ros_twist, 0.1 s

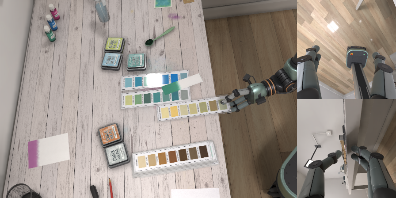R 286 -431 2, 88 -48 -4, -4 2 -100, 22, tips 0 -20 145, 12 19 147, -12 19 147. L 545 237 220, 0 0 -100, 0 -100 0, 126, tips 0 75 145, 12 -74 147, -12 -74 147. Camera 850 -48 1193, -29 -44 -85, -67 73 -14

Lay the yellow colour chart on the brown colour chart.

right_twist: {linear: {x: 0.000, y: 0.000, z: 0.000}, angular: {x: 0.00, y: 0.00, z: 0.00}}
right_gripper: {position: 0.022}
right_thumb: {thumb_x: 0.000, thumb_y: 0.000, thumb_z: 0.000}
right_index: {index_x: 0.000, index_y: 0.000, index_z: 0.000}
right_middle: {middle_x: 0.000, middle_y: 0.000, middle_z: 0.000}
left_twist: {linear: {x: 0.000, y: 0.000, z: 0.000}, angular: {x: 0.00, y: 0.00, z: 0.00}}
left_gripper: {position: 0.126}
left_thumb: {thumb_x: 0.000, thumb_y: 0.000, thumb_z: 0.000}
left_index: {index_x: 0.000, index_y: 0.000, index_z: 0.000}
left_middle: {middle_x: 0.000, middle_y: 0.000, middle_z: 0.000}
